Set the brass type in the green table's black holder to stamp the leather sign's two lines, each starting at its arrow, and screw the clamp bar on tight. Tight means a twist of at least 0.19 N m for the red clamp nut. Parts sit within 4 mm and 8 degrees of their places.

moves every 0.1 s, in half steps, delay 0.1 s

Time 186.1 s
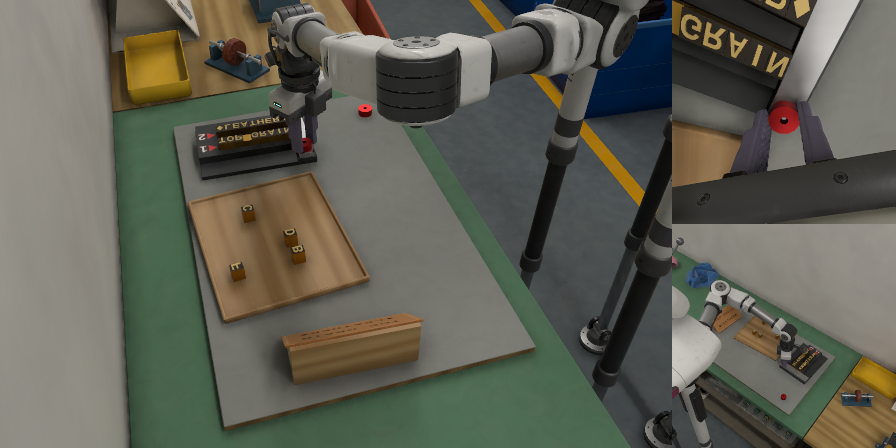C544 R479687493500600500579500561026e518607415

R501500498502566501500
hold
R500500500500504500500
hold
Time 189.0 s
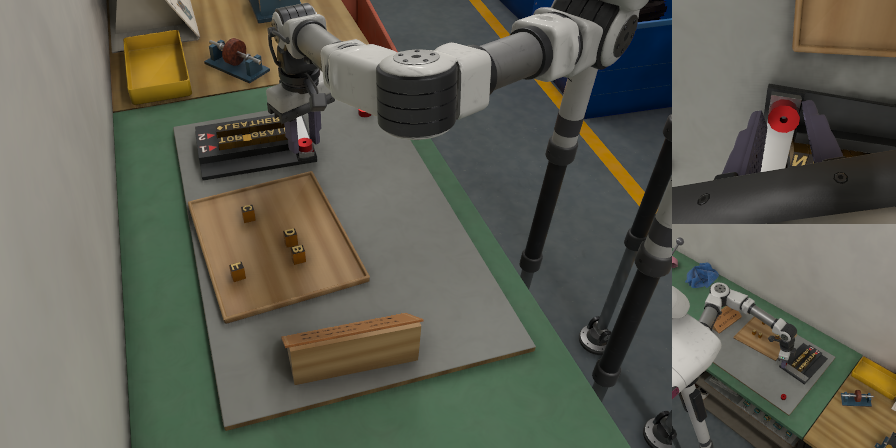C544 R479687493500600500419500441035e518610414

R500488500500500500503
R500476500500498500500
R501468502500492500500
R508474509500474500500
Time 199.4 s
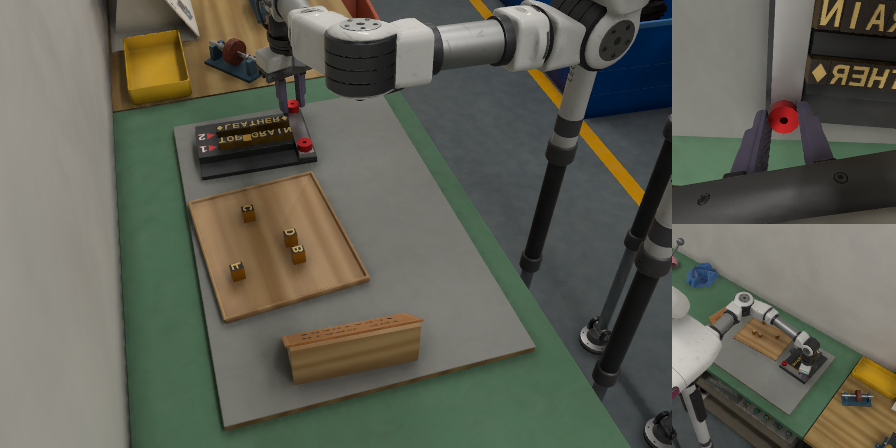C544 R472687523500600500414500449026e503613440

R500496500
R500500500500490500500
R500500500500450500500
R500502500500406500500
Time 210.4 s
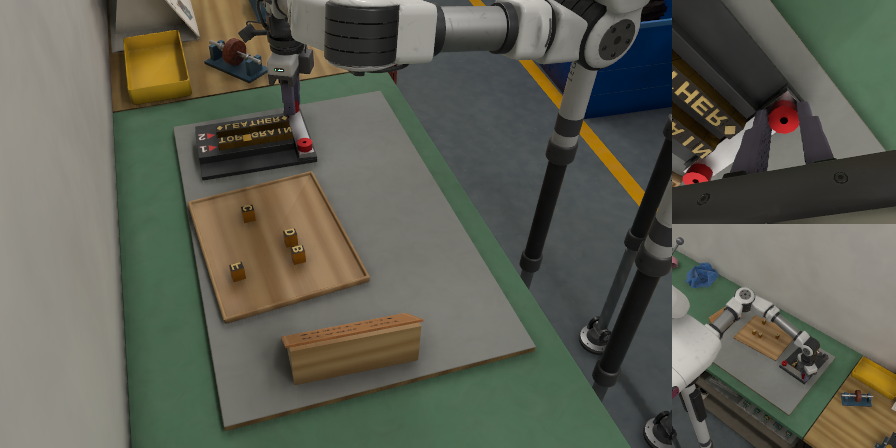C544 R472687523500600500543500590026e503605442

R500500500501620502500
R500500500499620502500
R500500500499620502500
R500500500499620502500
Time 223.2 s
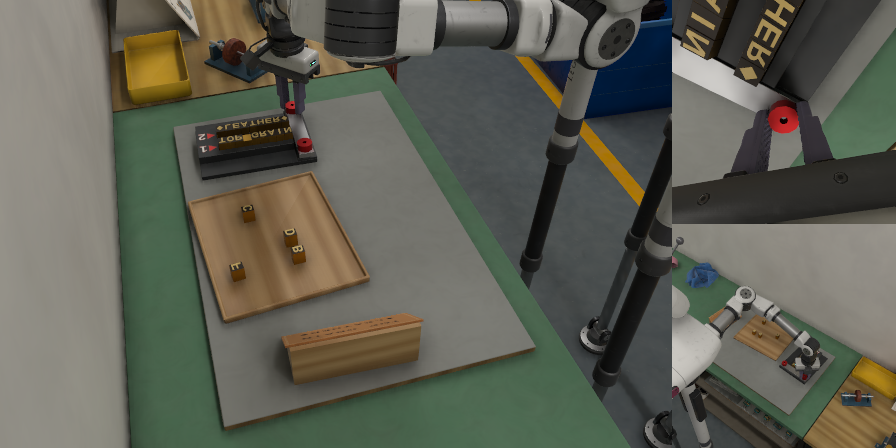C544 R472688523501600500430501572026e503603443

R500500500501620502500
R498500499501620502500
R498500499501618502500
R498500499501618502500
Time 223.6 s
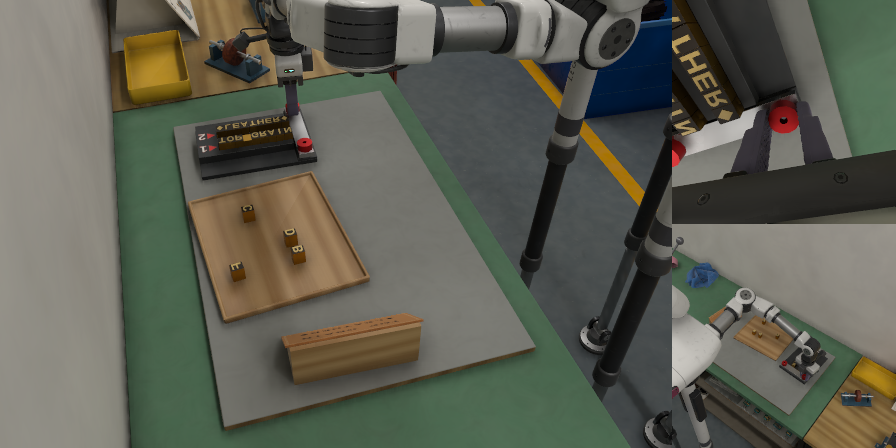C544 R472688523501600499511501599026e503605442

R498500501503620503500
R498500501503620503500
R498500501502618501500
R499500502502618501500
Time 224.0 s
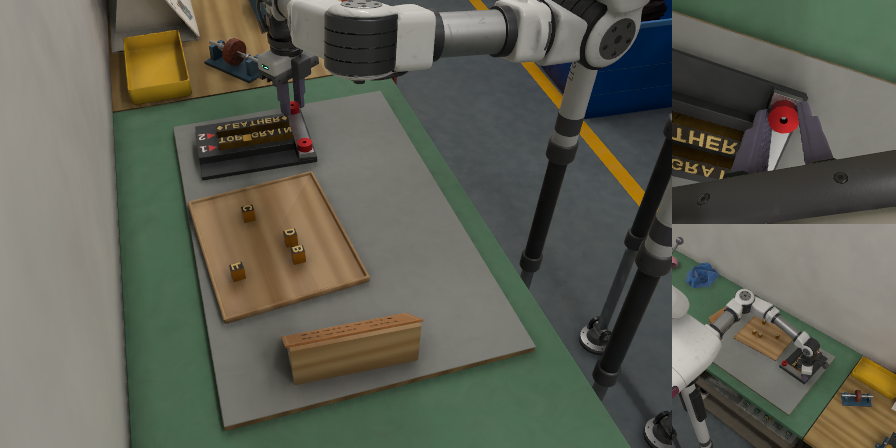C544 R472688523500600499584500555026e502608442

R499500502502620501500
R500500500502620501500
R500500500502618501500
R499500502502618501500
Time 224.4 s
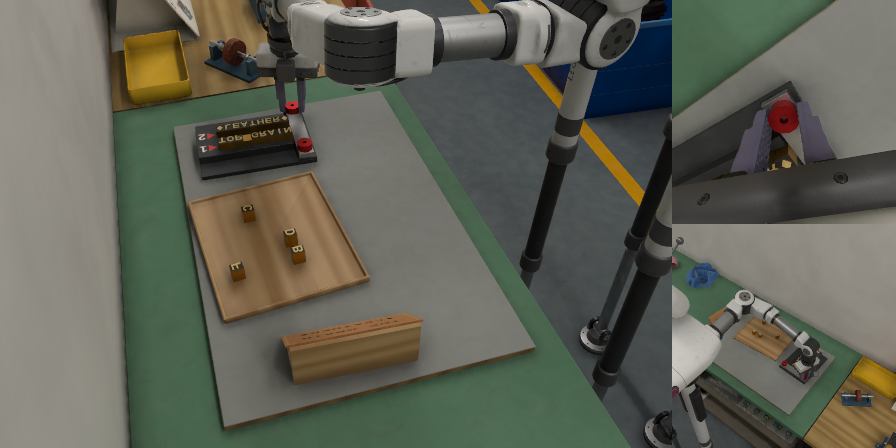C544 R472688523500600500596500470026e503610441

R499500502499620502500
R500500500499622502500
R500500500499624502500
R500500500499626502500
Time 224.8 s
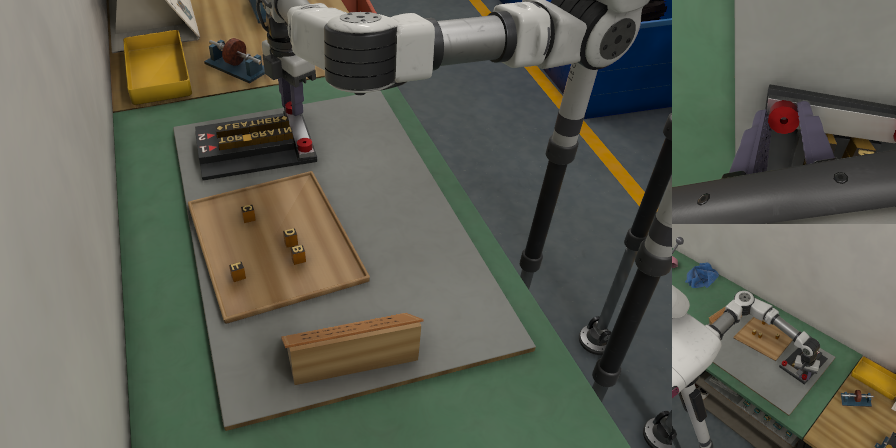C544 R472688523500600500539500408027e502611440

R500500500499624502500
R500500500500622500500
R500502500500624500500
R500502500500622500500
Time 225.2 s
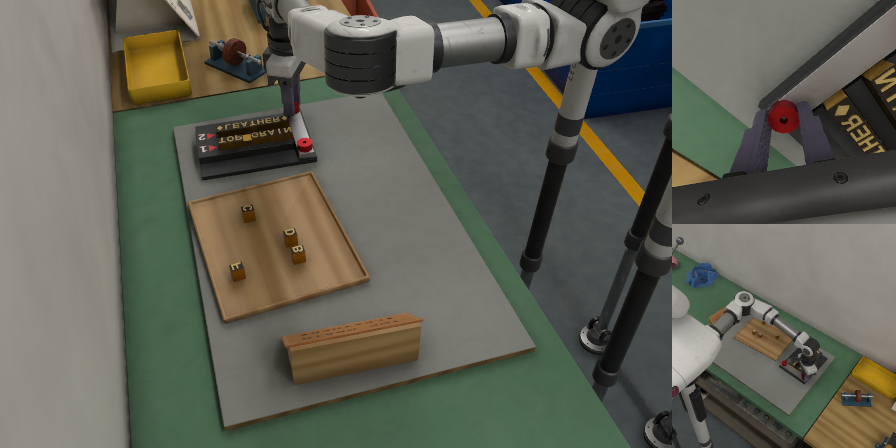C544 R471688523500600500455500411027e502612440

R500502500499616502500
R500502500500574500500
R500500500500530500500
hold
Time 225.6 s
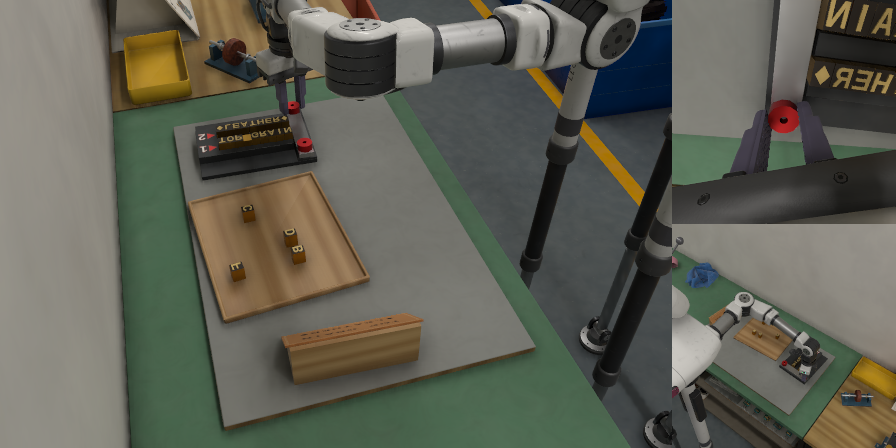C544 R472688523500600500415500447026e502613440

hold
R500500500500504500510
R500500500500504500509
hold
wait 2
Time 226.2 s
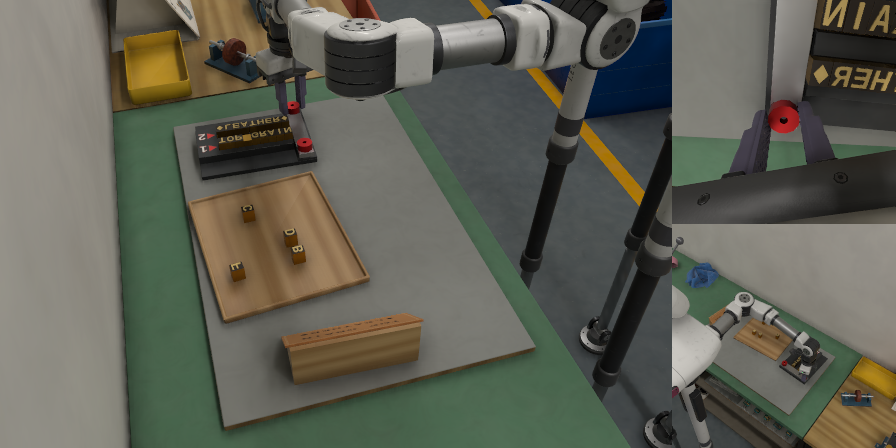C544 R472688523500600500415500448036e502613440

hold
R500498500
R500488500
R500472500
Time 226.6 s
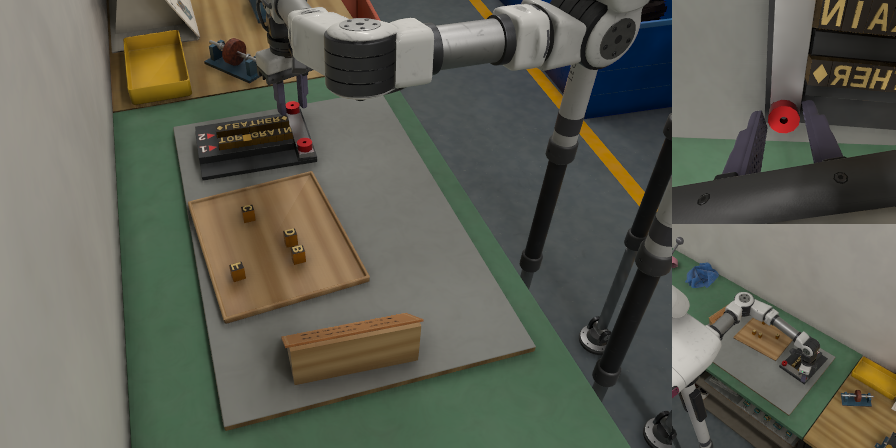C544 R472687523500600500414500448035e502612440

R500448500
R500426500
R501412498
R502410501
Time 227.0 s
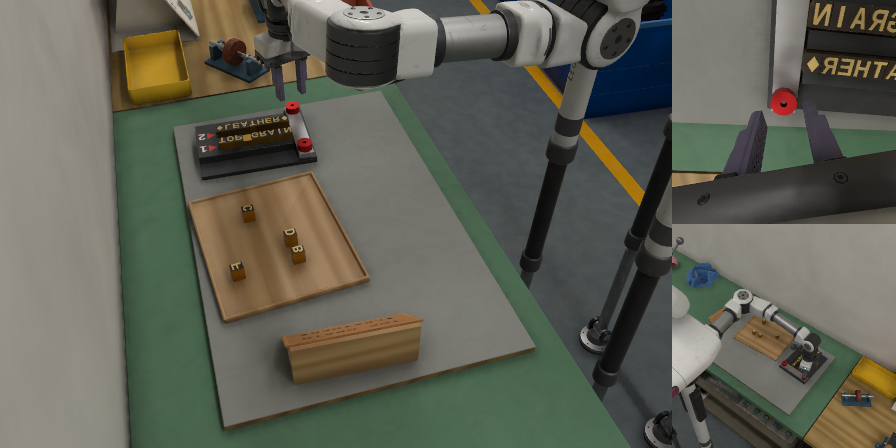C544 R471675523500600500414500448035e504605439

R502426501
R500448500
R498474499
hold
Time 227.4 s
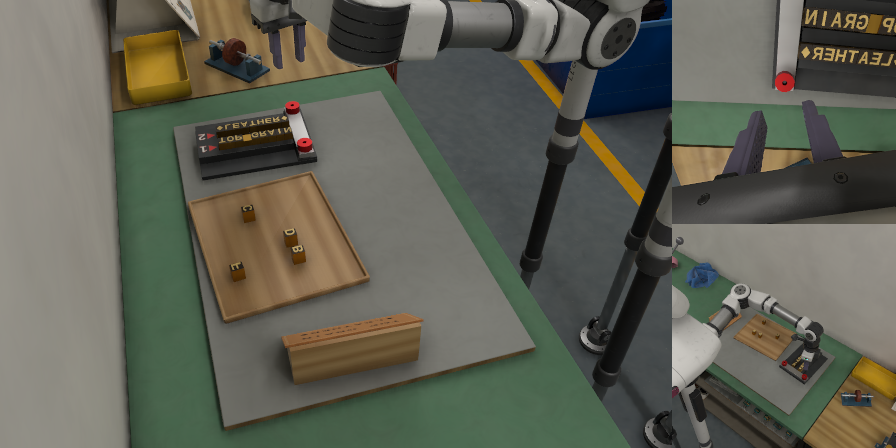C544 R472660523500600500414500448035e505599440

R500500500
hold
hold
hold
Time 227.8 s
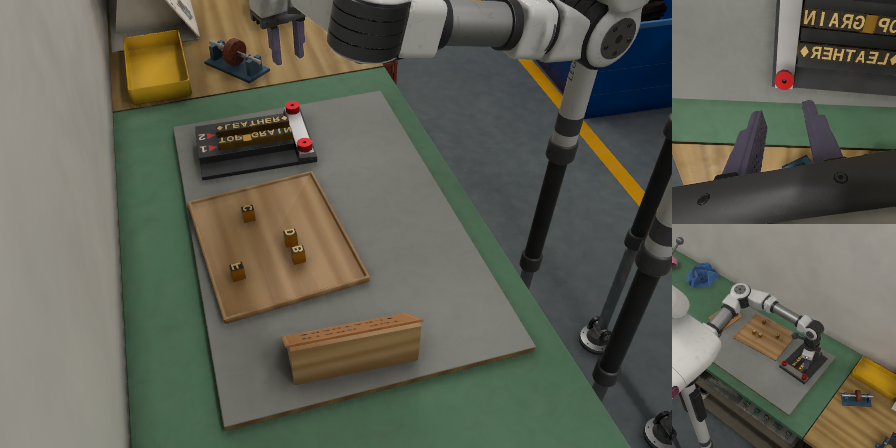C544 R472660523500600500414500448035e505599440

hold
hold
hold
hold
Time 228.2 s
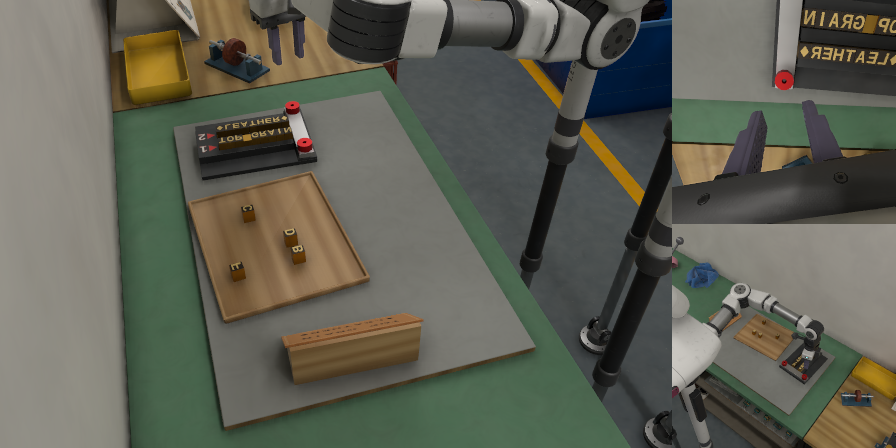C544 R472660523500600500414500448035e505599440

done
